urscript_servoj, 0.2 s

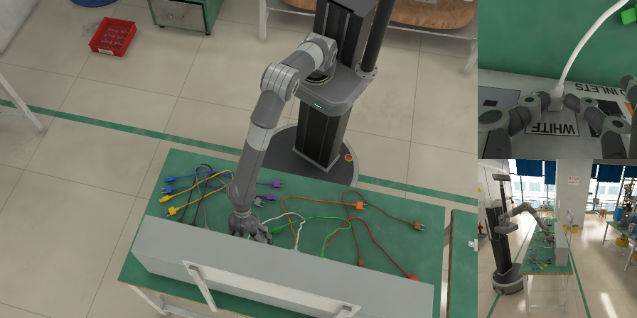R joints -11 54 -1 91 -135 -24 38, 722 176 870, 28 26 -93, -56 82 6, 16, tips 0 -21 175, 30 92 178, 0 18 177, -30 92 177. Torso joints 843. Base. Camera 1091 554 2471, -35 -35 -87, -64 77 -5
servoj([-0.1971, 0.9433, -0.0258, 1.5839, -2.3543, -0.4139, 0.6579])
rq_move(228)
set_thumb([0.000, -0.021, 0.175])
set_index([0.030, 0.092, 0.178])
set_middle([0.000, 0.018, 0.177])
set_ring([-0.030, 0.092, 0.177])
set_torso([0.843])
set_base([0.000, 0.000, 0.0000])

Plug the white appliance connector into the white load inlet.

servoj([-0.1940, 0.9575, -0.0167, 1.5523, -2.3918, -0.4202, 0.7004])
rq_move(254)
set_thumb([0.000, 0.000, 0.166])
set_index([0.030, 0.094, 0.177])
set_middle([0.000, -0.014, 0.161])
set_ring([-0.030, 0.094, 0.176])
set_base([0.000, 0.000, 0.0003])
